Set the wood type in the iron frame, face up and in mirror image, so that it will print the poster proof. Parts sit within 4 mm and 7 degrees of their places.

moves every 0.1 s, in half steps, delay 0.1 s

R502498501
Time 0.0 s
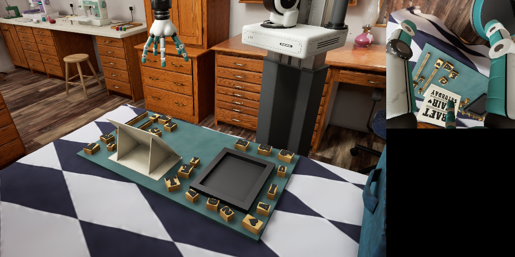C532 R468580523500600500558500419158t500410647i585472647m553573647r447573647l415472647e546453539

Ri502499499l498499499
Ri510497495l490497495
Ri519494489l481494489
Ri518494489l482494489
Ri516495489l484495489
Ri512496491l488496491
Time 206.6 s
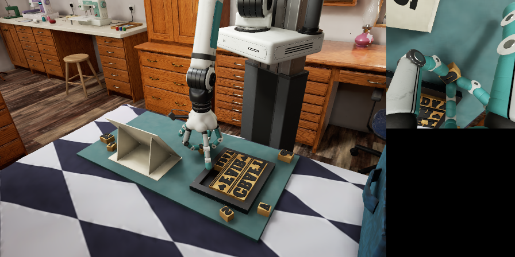C532 R503632434500600500590500544022t500481632i604466636m510516632r490516633l394466635e524478473

R519462457500472500500l504501503
R530476430500458500500
R537490413500448500500
R539502415500448500500
R532508427498454499500
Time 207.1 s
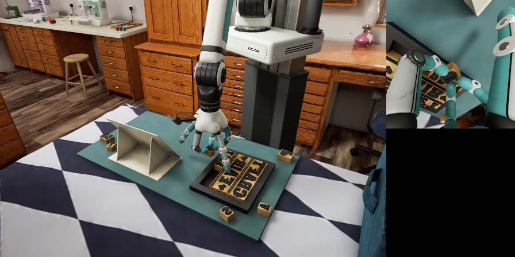C532 R510625418500600500570500572022t500481632i600468639m511516632r489515633l398467638e530476471

R522508452498470499500
R510504475498484499500
R505500493
hold
R500498503
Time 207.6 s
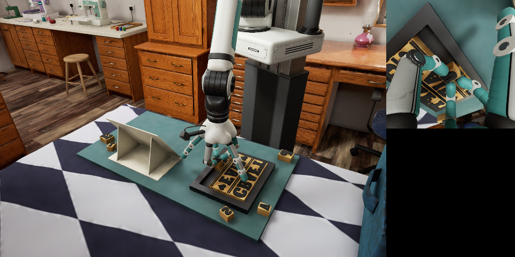C532 R514627408500600500554500584022t500481632i600468639m511516632r489515633l398467638e533482465

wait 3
R499498502
R497502500500500497500
R497506500499502494500
R497512500501502496500m501498500r500497498
R500516500
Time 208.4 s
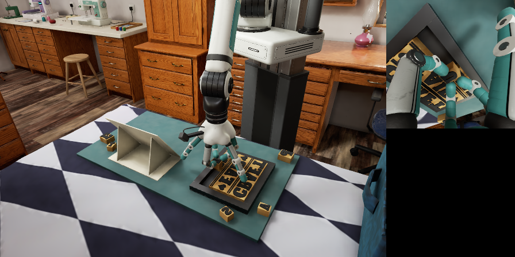C532 R513628408502600500555499584022t500481632i600468639m511516632r489515633l398467638e532483465

R503512502
R505502503
R507498505
R507498505
R505500503
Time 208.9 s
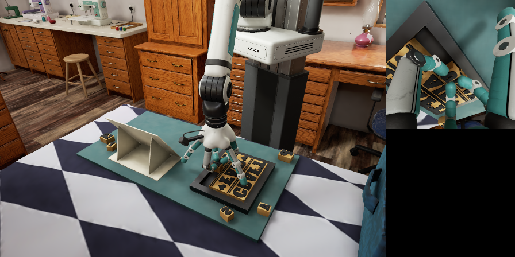C532 R514631408503600500555498584022t500481632i600468639m512516633r489515633l398467638e532485464

R502502501
R500506503
R500510503t500502499r500498499
R500510503t500501500m500499500r500499500
R500506503t500499500m500501500r500501500
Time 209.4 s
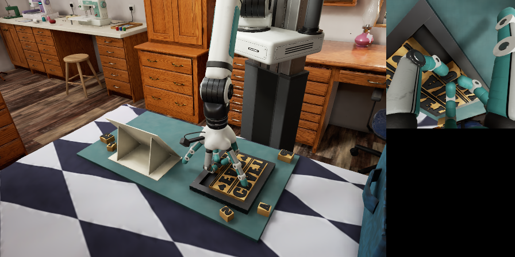C532 R514632408503600500555498584022t500481632i600468639m512515633r489515633l398467638e532486463

Rm501501500r499501500
R500502503500500500500t500499500
Rt500498500m501501500r499501500
Rt500498500m502502500r498502500
Rm502503500
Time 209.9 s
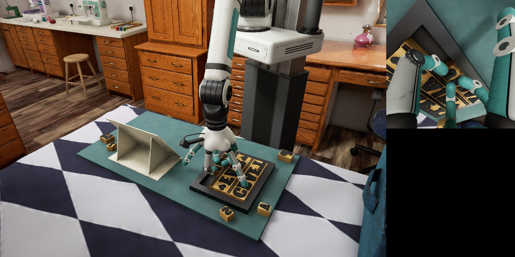C532 R514633408504600499555498584025t500479633i600468639m513516633r488516633l397467638e531486463

hold
Rt500499500m502503501
R500496503t500498500r499502500
R500490503
R502476504l502501501
R501462508i502499499l499500500
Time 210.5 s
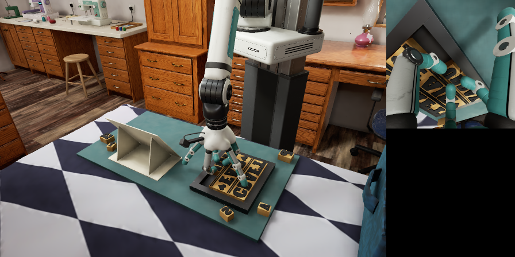C532 R514632408504600500555498584032t500476633i600468639m515520633r486519633l398467638e532486463

R499448522500502500500i507498495m499500500l494498495
R492438536499508502500i509497493l491497493
R469434547499524504500i508497493l492497493
R444434548498542506500i507497494l494498495
R417438547497556508500i504498497l496499497
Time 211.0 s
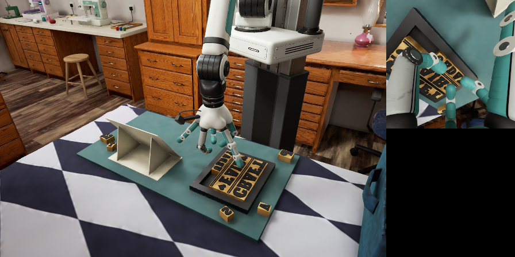C532 R510618416501600499565500576033t500476633i608465633m515520633r486520633l390464632e532474471

R401444542494568508500i503499497
R393452539493572507500l499500499
R392460538491572509500i502499498
R392468538490572507500i503499497
R393476537487572508500l498499498
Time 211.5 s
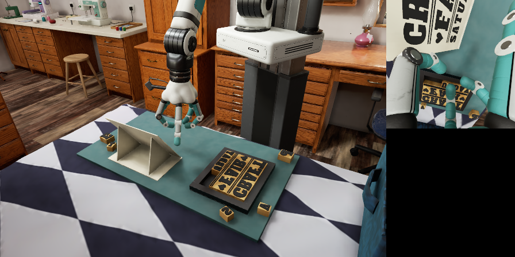C532 R480604427492599493598510517032t500476633i611464631m515520633r486520633l389464631e524465486

R392480538487572508500
R393480539485572507500
R393480539484572506500
R392482538482572504500
R392486538480570503500
